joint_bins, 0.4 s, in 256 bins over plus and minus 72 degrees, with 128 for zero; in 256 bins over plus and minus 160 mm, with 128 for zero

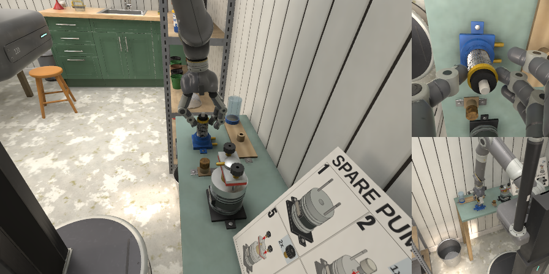R joints -23 48 -8 115 14 13 3, 540 123 100, 11 -1 -99, 99 -9 11, 36, tips 0 -29 176, 30 44 179, 0 30 179, -30 44 179. Torso joints 924. Base. Camera 394 -486 481, 21 78 -59, 97 -22 6

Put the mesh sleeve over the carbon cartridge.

128 128 128 128 128 128 128 74 128 124 128 128 133 128 128 135 129 128 133 128 128 128 128 128
